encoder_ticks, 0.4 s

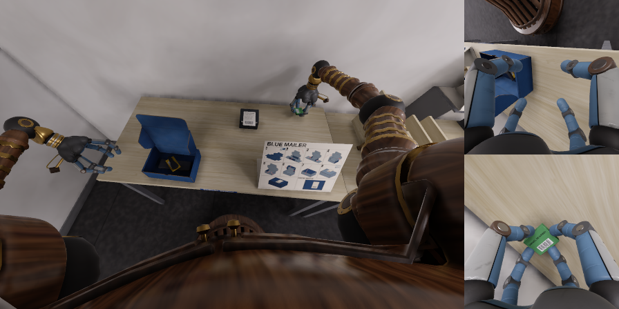R joints 50 75 -95 50 81 -77 -84, 795 -570 54, 0 0 -100, 8 100 0, 45, tips 0 -32 179, 34 1 178, 0 32 178, -37 0 178. L joints 85 68 -90 85 102 -97 -59, 531 534 134, -15 -55 -82, -52 75 -41, 104, tips 0 62 179, 62 0 179, 0 -62 179, -63 0 179. Torso joints 363. Base. Camera 102 -9 810, 49 -7 -87, -15 -99 0
2614,2900,970,2616,2973,1175,1096,45,0,-32,179,34,1,178,0,32,178,-37,0,178,3016,2827,1026,3014,3213,943,1376,104,0,62,179,62,0,179,0,-62,179,-63,0,179,363,0,0,2048

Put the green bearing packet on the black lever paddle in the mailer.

2688,2928,962,2866,2951,1144,1330,30,0,-21,174,19,0,172,0,19,173,-22,-2,172,3016,2826,1025,3013,3212,944,1375,104,0,62,179,62,0,179,0,-61,179,-63,0,179,364,0,0,2048
